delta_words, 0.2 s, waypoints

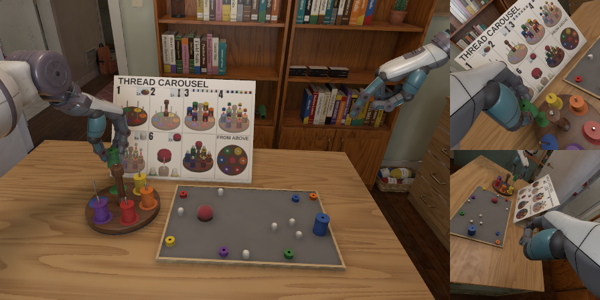R 400 279 664, 0 100 0, -95 0 30, 0, tips 44 96 117, 40 136 150, 8 50 80. L -275 387 647, 0 100 0, -40 0 -92, 23, tips 22 -36 153, 34 -78 155, 9 -79 155. Camera 530, 1 50 86, 100 -3 0

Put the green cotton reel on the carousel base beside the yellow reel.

R right 0t500500500i500500500m500499500 L down 2 close 15t501488497i499506498m500506498
